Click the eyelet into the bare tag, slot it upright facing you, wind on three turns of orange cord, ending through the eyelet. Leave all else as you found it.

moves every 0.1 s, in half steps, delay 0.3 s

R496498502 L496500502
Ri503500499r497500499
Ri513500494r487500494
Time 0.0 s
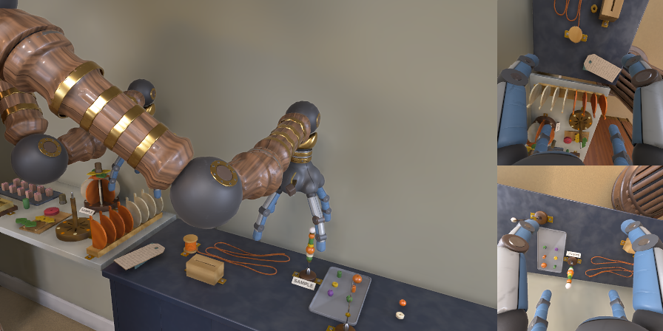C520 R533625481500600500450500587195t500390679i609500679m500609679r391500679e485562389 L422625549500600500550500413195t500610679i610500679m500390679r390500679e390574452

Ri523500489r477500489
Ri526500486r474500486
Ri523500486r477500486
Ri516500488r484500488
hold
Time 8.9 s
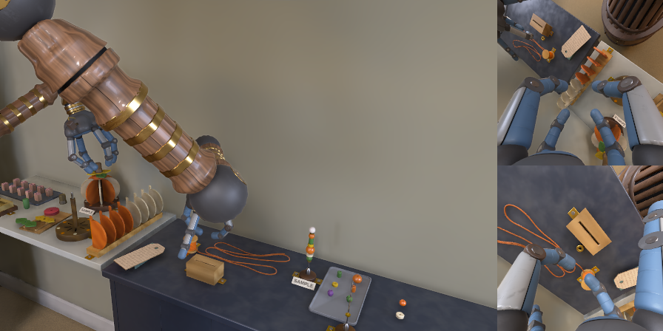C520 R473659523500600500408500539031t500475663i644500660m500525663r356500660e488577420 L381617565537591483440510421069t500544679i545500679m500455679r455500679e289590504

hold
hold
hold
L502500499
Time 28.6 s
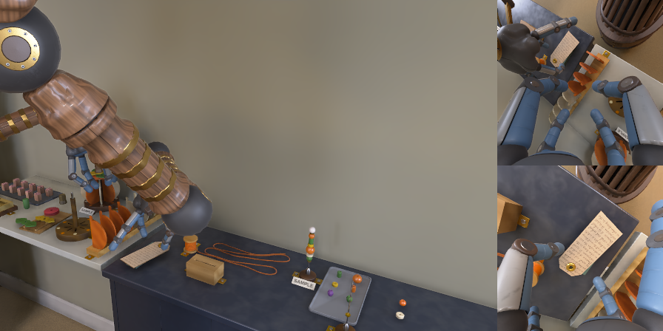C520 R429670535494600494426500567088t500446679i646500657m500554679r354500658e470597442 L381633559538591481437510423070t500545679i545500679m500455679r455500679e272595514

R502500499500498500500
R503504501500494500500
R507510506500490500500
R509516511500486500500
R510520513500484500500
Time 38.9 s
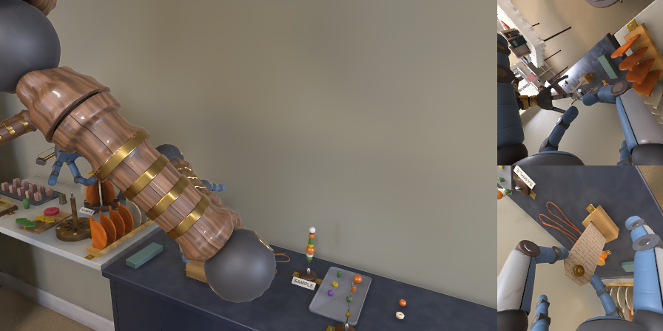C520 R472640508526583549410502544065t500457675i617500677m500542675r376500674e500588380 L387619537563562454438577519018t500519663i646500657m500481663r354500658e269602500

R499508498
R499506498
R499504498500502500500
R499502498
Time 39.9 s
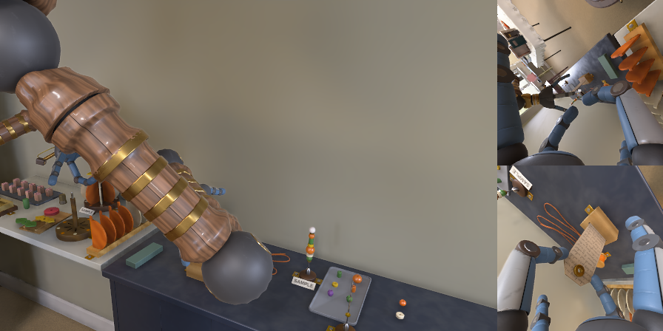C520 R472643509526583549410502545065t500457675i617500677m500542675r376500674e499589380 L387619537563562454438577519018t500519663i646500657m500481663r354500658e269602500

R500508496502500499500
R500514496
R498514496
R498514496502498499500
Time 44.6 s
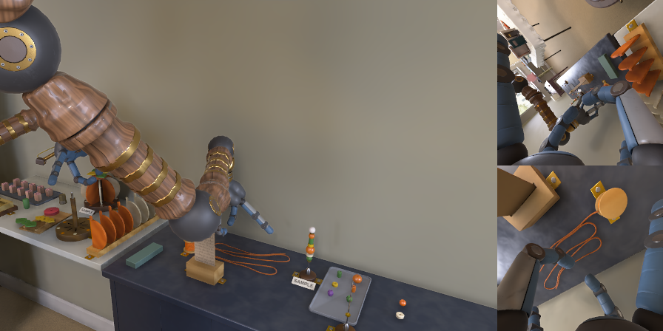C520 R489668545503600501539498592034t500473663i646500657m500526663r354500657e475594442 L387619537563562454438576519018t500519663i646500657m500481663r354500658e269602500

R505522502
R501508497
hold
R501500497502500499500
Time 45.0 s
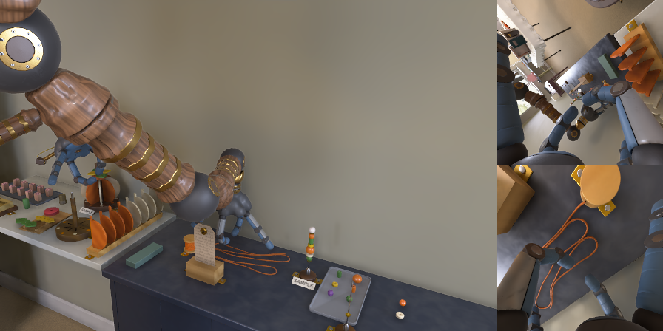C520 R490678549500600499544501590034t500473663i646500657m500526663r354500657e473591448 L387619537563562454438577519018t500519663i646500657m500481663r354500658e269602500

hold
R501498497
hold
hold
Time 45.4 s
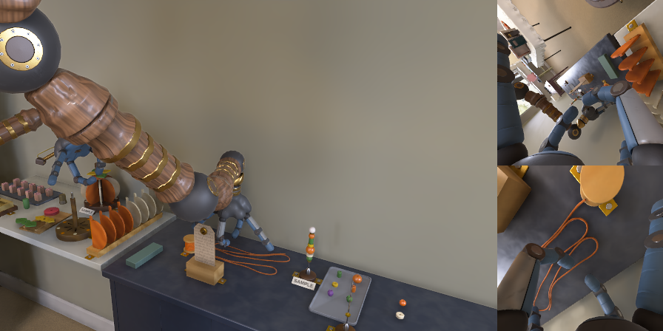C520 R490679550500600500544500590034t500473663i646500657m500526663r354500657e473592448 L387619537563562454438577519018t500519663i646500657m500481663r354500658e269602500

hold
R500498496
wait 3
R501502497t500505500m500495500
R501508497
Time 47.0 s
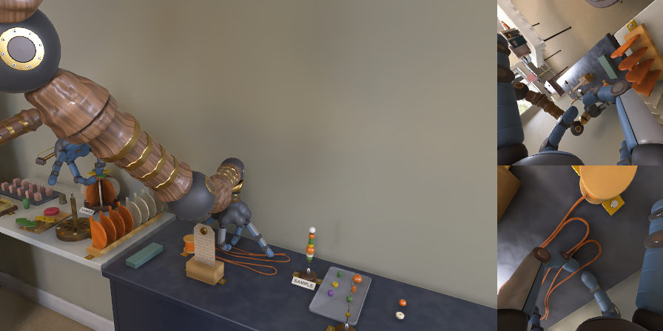C520 R491685550500600500544500590012t500485663i646500657m500516663r354500657e471591449 L387619537563562454438577519018t500519663i646500657m500481663r354500658e269602500

Rt500505500m500495500
Rt500504500m500495500
Rt500501499i499500501m500497498r501500501
Rt500504497i495500504m500494496r504500504
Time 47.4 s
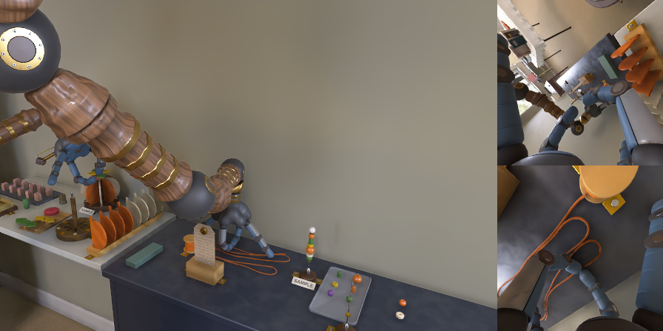C520 R491685550500600500544500590000t500491663i646500657m500511663r354500657e471591449 L387619537563562454438577519018t500519663i646500657m500481663r354500658e269602500

Rt500506495i493500506m500491493r507500506
R500496496i492500506r508500507
R500490496i492500506r511500508
R503476492i492500506r508500506e512494497
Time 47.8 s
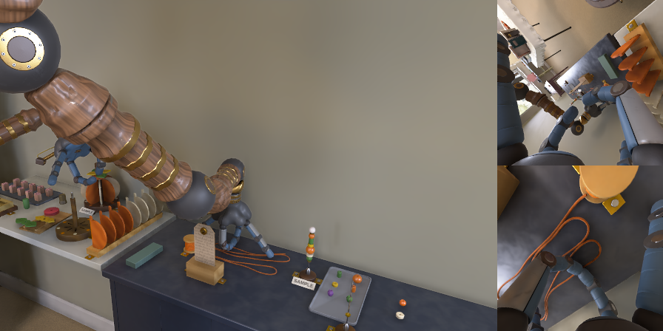C520 R491686550500600500544500590000t500493663i644500660m500508663r355500659e471591449 L387619537563562454438577519018t500519663i646500657m500481663r354500658e269602500

R506460484i492500505r506500505e518498486
R514438472i492500505r507500505e522506469
R519422457i492500505r504500502e523510458
R526414443500502500500i492500505r502500501e525512451
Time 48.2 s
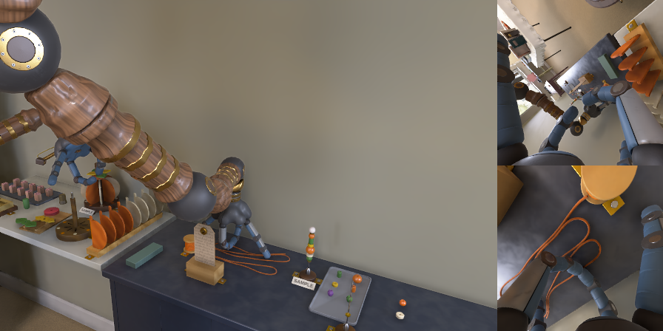C520 R491682549500600500544500590000t500493663i634500667m500508663r367500668e473592446 L387619537564562454438577519018t500519663i646500657m500481663r354500658e269602500

R531416433498506501500i492500505
R536420426499516503500i491500504
R540426420498524501500i493500503
R542432415498530501500i495500502
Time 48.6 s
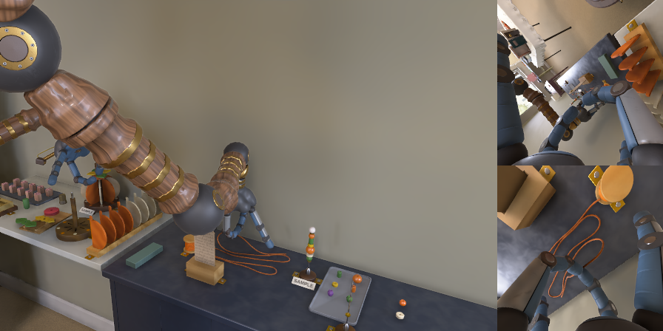C520 R496665539501600501545499589000t500493663i625500673m500508663r375500674e478596433 L387619537564562454439577519018t500519663i646500657m500481663r354500658e269602500

R542438413496534502500i497500501
R543446411496536502500e505512455
R545452410498534501500
R542464413498532501500
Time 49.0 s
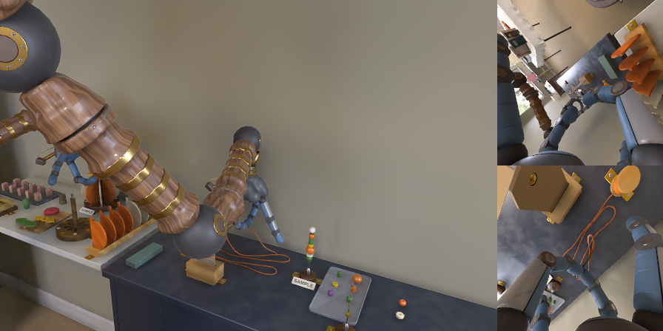C520 R505649521500600502561499579000t500493663i617500676m500508663r376500674e478601420 L387619537564562454438577519018t500519663i646500657m500481663r354500658e269602500

R538474421498530501500e516500454
R540484418496530502500e535490438
R547494405496534502500e527492426
R547512405498536501500e506502430
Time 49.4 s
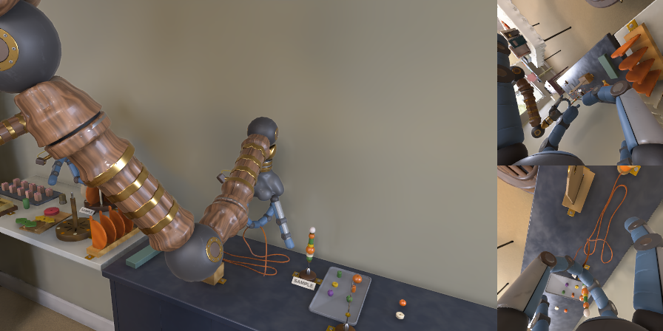C520 R514639503500600502579499561000t500493663i615500677m500508663r376500674e478605409 L387619537563562454438577519018t500519663i646500657m500481663r354500658e269602500

R538532425498530501500e487512453
R520546466498520501500e482514484
R496552521498510501500e494504516
R481552564
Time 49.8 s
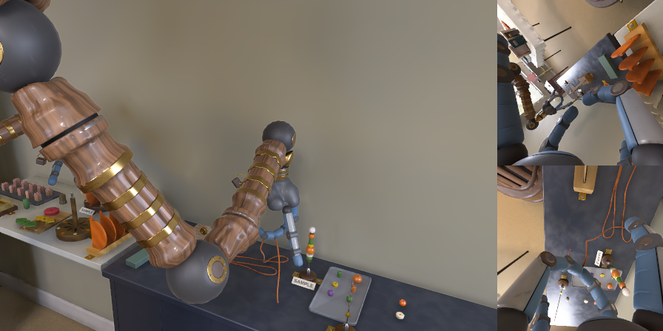C520 R524640483500600501592499539000t500493663i615500677m500508663r376500674e479606394 L388619536563562454438577519018t500519663i646500657m500481663r354500658e269602500

R473552585499500498500
R471552590
R470556589
R471560586
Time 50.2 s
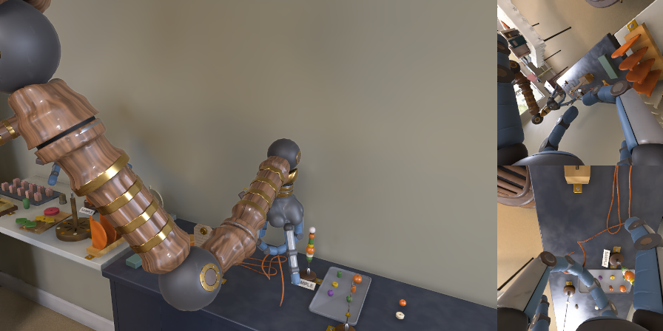C520 R523652490499600500595501532000t500493663i615500677m500508663r376500674e479605401 L387619537563562454438576519018t500519663i646500657m500481663r354500658e269602500

R472562583e508480562 L498498496
R474562578
R477558568
R479550559
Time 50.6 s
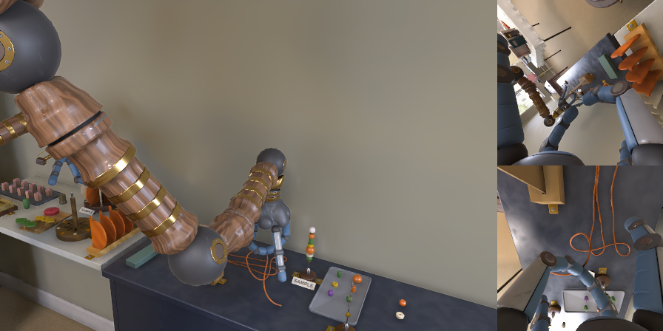C520 R517665510499600499595501532000t500493663i615500677m500508663r376500674e481602415 L387619537563562454438576519018t500519663i646500657m500481663r354500658e269602500

R484538544
R489526531
R492516518
R497508508
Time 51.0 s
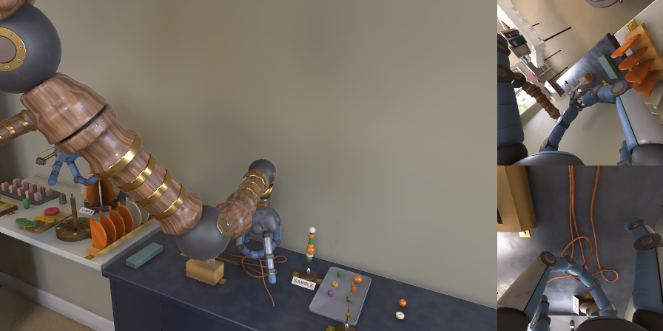C520 R512678524500600499595501532000t500493663i615500677m500508663r376500674e480598426 L387619537563562454438576519018t500519663i646500657m500481663r354500658e269602500

hold
hold
R499498498
hold
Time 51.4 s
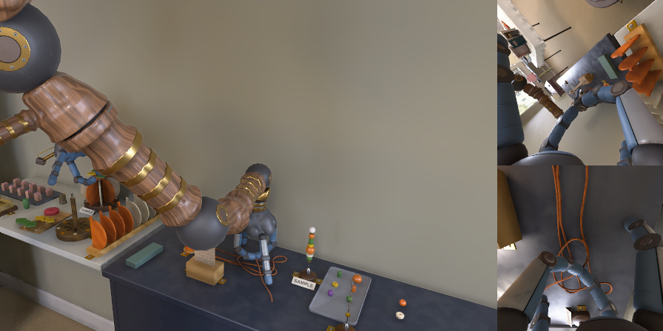C520 R511682528500600500595500533000t500493663i615500677m500508663r376500674e480597429 L387619537563562454438577519018t500519663i646500657m500481663r354500658e269602500

hold
R499496498r494500496
Rt500501497i506500498m500496495r490500493
Rt500491499i519500490m500507498r483500488
R501494497t500482500i524500486m500516500r485500490
R501490497t500485501i521500487m500518502r482500486
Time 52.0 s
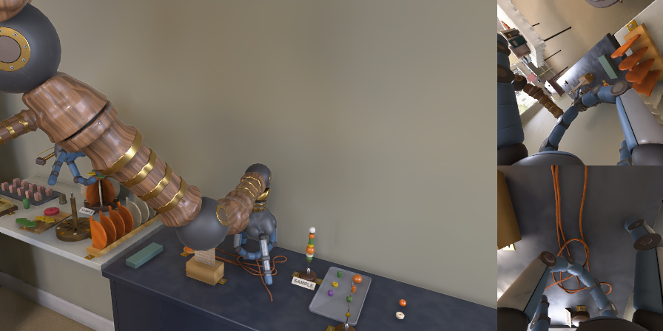C520 R511681528500600500595500533000t500493663i616500676m500508663r374500673e480598429 L387619537563562454438577519018t500519663i646500657m500481663r354500658e269602500

R500486496t500488501i515500489m500514502r490500491
R502474484500502500500i509500493
R507464469
R511464448500504500500e506514456
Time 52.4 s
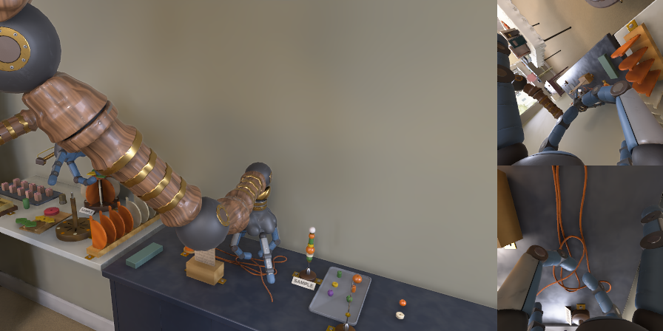C520 R511680528500600500595500533028t500476663i641500662m500524663r356500660e480598428 L387619537563562454438577519018t500519663i646500657m500481663r354500658e269602500

R515472427500504500500e499520442
R520484414500504500500
R520496409498506501500
R519508412498506501500
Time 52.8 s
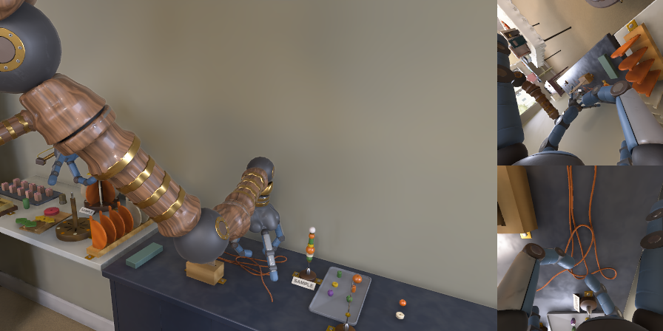C520 R513672517501600501595499530034t500473663i645500658m500527663r354500657e479602417 L387619537563562454438577519018t500519663i646500657m500481663r354500658e269602500

R518518419498504501500
R514526436498504501500
R510530452
R505524472e496504486
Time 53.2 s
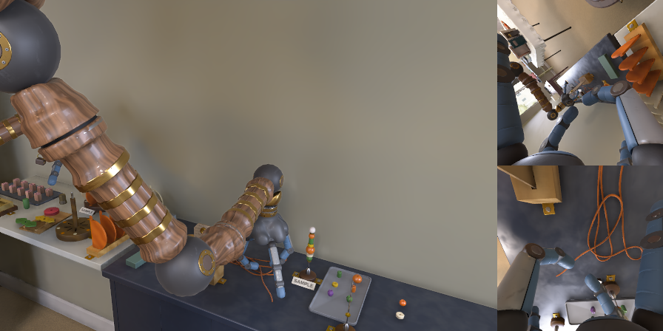C520 R518673498500600501596499527034t500473663i645500658m500527663r354500657e472609404 L387619536563562454438577519018t500519663i646500657m500481663r354500658e269602500

R503514486
R501506493
hold
R499498498500502500500
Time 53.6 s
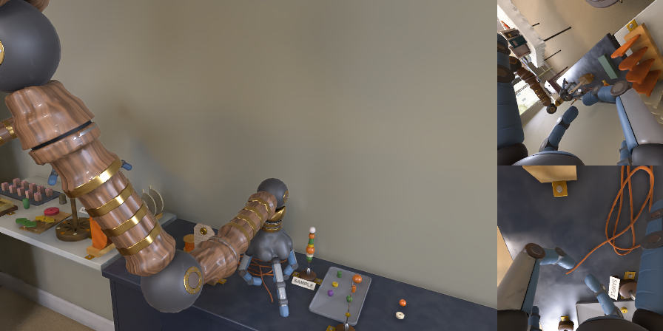C520 R520679492500600500597500526034t500473663i645500658m500527663r354500657e470611400 L387619537563562454438577519018t500519663i646500657m500481663r354500658e269602500

hold
hold
hold
R499504498t500505500m500495500
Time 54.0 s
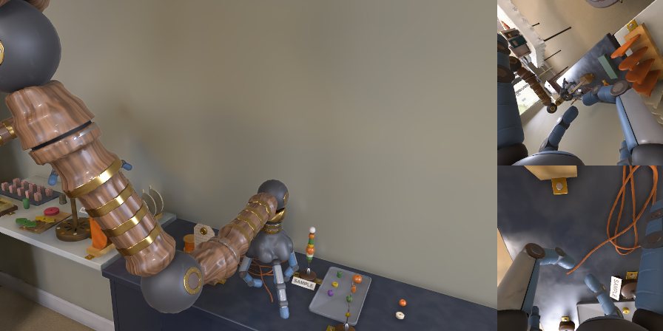C520 R520679491500600500597500525034t500473663i645500658m500527663r354500657e469611400 L387619537563562454438577519018t500519663i646500657m500481663r354500658e269602500

R500510500
R502516499t500505500m500495500
R504520498t500505500m500495500
R504520498t500505500m500495500
R501516497t500505500m500495500
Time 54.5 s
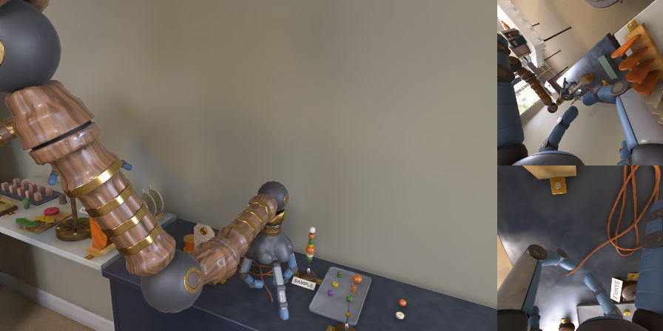C520 R520681492500600500597500525025t500478663i645500658m500523663r354500657e469611400 L387619537563562454438577519018t500519663i646500657m500481663r354500658e269602500

R500510500t500505500m500495500
R497506499t500505500m500495500
R499502498t500505500m500495500
Rt500505500m500495500
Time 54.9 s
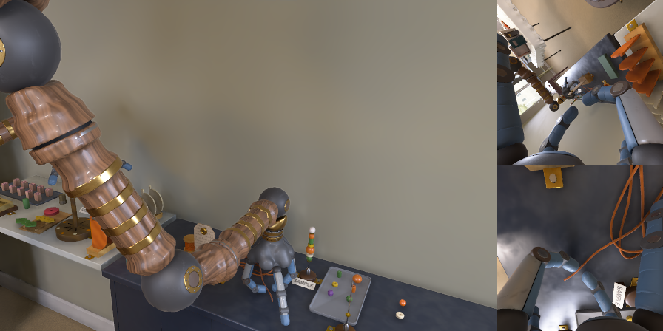C520 R521685492500600500597500525014t500484663i645500658m500517663r354500657e469611401 L387619537563562454438577519018t500519663i646500657m500481663r354500658e269602500

Rt500505500m500495500
Rt500505500m500495500
Rt500505500m500495500
Rt500505500m500494501
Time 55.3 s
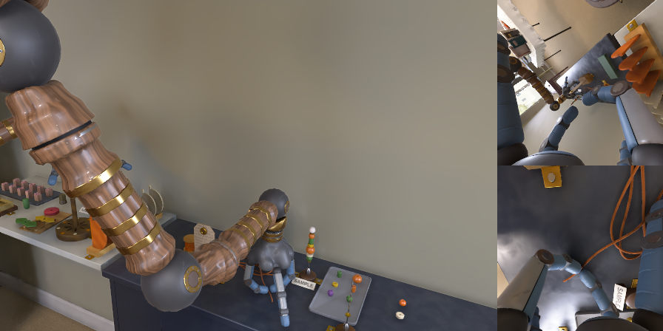C520 R521686492500600500597500525002t500490663i645500658m500511663r354500657e469611401 L387619537563562454438577519018t500519663i646500657m500481663r354500658e269602500

Rt500505500m500494501
Rt500501498m500497498
R497502497t500505496i499500501m500493495r502500502
R497498497t500507494i495500504m500490492r506500505
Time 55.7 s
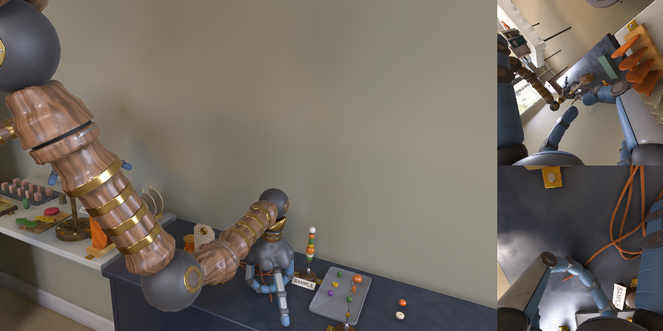C520 R521685492500600500597500525000t500493665i645500658m500508665r354500657e469611401 L387619536563562454438577519018t500519663i646500657m500481663r354500658e269602500

R497482499500496500500t500508494i491500508m500489492r508500506
R497462499500490500500i491500507r508500506
R493436499500478500500i492500506r508500506e519490494
R486414502500466500500i492500506r508500505e527486493
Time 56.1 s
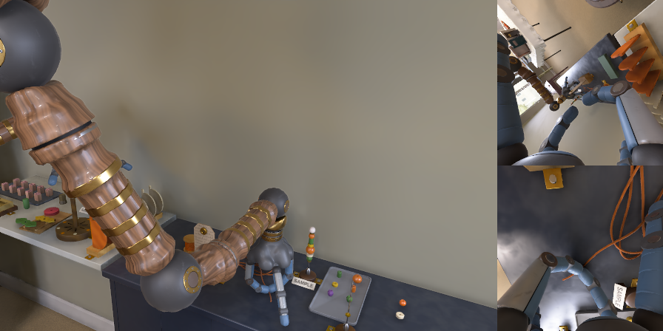C520 R520684492500600500597500526000t500494665i641500662m500508665r359500661e469611400 L387619537563562454438577519018t500519663i646500657m500481663r354500658e269602500

R479402502500456500500i492500505r508500505e533482495
R474398505498450501500i492500505r508500505e538478497
R471396503498448501500i495500503r507500504e544474501
R467396505499448503500i494500503r507500504e545472505
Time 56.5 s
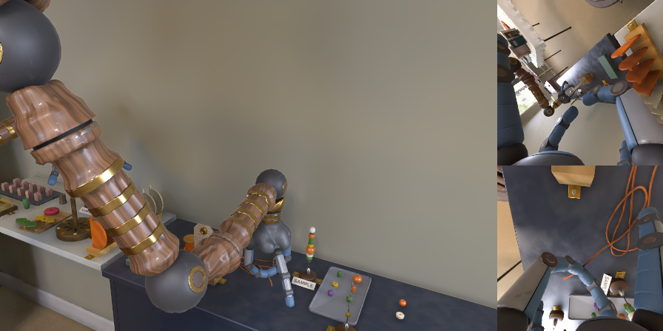C520 R517666492501600501587499549000t500494665i631500669m500508665r369500668e473609398 L387619536563562454438577519018t500519663i646500657m500481663r354500658e269602500

R464398507499448503500i494500503r507500504e562460502
R460400508499448503500e587436496
R456406508499448503500i495500502r505500503e602416494
R451420507499450503500i495500502r505500503e599410498
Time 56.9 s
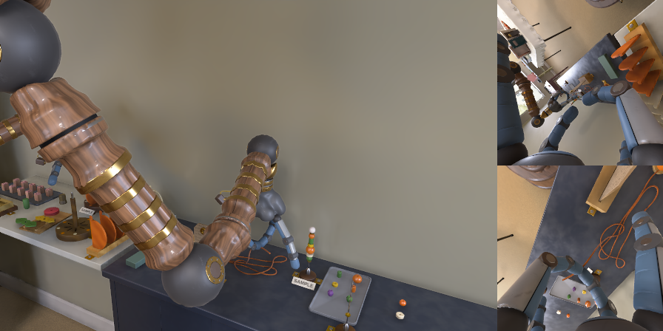C520 R510644494501600500561499579000t500494665i623500674m500508665r377500672e483603397 L387619537563562454438577519018t500519663i646500657m500481663r354500658e269602500

R451458507499458503500i495500502r505500503e572426502
R457496507499468503500e546450502
R472520505501480502500i498500501e530464498
R487526501501490502500e524472494
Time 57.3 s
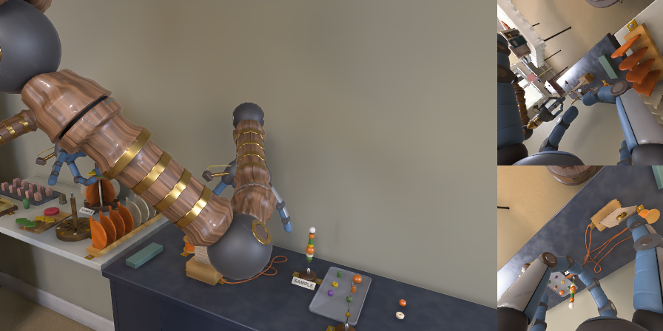C520 R500628496501600500529500596000t500494665i618500676m500508665r382500676e502586396 L387619536563562454438577519018t500519663i646500657m500481663r354500658e269602500

R497516499e514482498
R499504498
hold
hold
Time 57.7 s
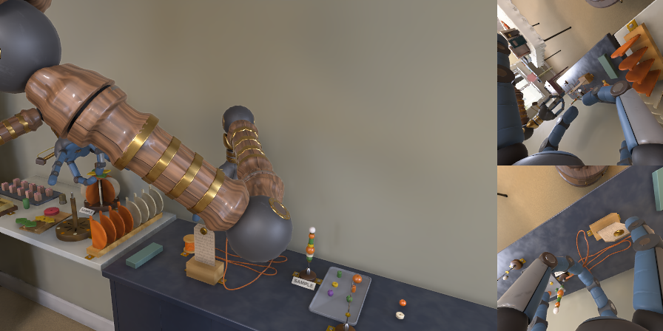C520 R496632497501600500519500598000t500494665i616500677m500508665r384500677e507580395 L387619537563562454438577519018t500519663i646500657m500481663r354500658e269602500

hold
hold
hold
R497500499
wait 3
